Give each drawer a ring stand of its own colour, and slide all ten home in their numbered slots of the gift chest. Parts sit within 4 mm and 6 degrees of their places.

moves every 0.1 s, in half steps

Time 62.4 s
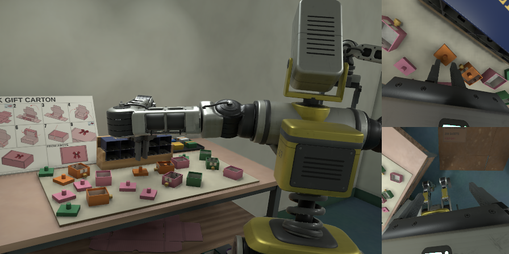C514 R637540536500600500600500493110e690497488 L458605535500600500562500578025e453551463

hold
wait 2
L500512500
L500528500
L500540500
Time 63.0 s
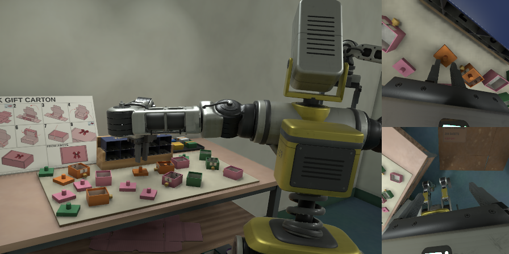C514 R637540536500600500600500493110e690497488 L458608535500600500562500578025e453551463

L500542500
L500532500
L500522500
L500512500
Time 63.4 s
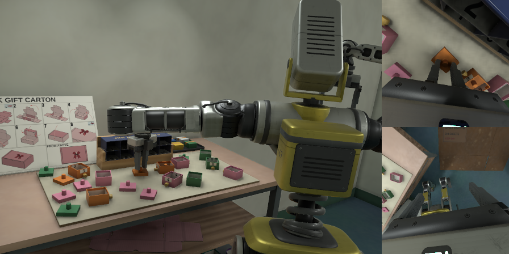C514 R637540536500600500600500493110e690497488 L458615535500600500562500578025e453550464

L500508500501500498475
hold
L500502500500500500500
hold
L500498500
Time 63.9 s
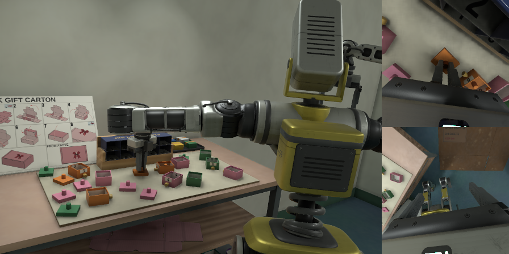C514 R637540536500600500600500493110e690497488 L458616535500600500562500578012e453550464

L499484497
L495464490
L484454459500498500500e507528454
L470454424500494500500
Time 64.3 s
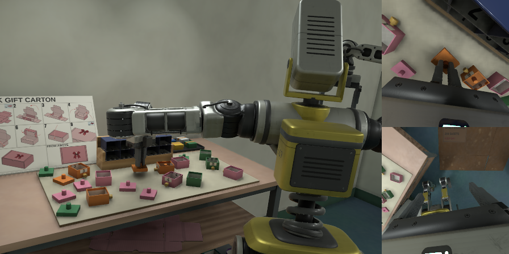C514 R637540536500600500600500493110e690497488 L456609531500600500562500579012e454553459

L461464401500494500500
L457474391500494500500
L456482388498492499500e536508402
L454488387497492501500e537478405
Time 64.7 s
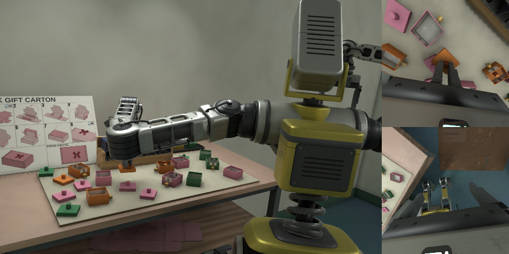C514 R637540536500600500600500493110e690497488 L448603509500600501557499582012e461559438

L456492388497494501500e542468409
L456494388500494500500e547468418
L456498393500492500500e550480427
L460500400e546494443
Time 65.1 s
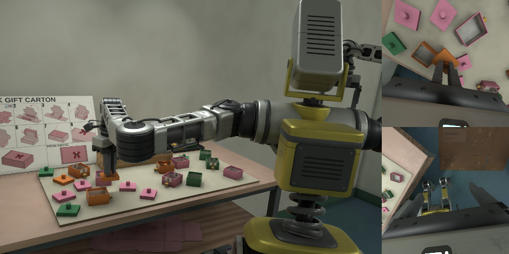C514 R637540536500600500600500493110e690497488 L438602485500600501553499585012e471553420

L471504426500496500500
L481508454498496499500
L491506479
hold
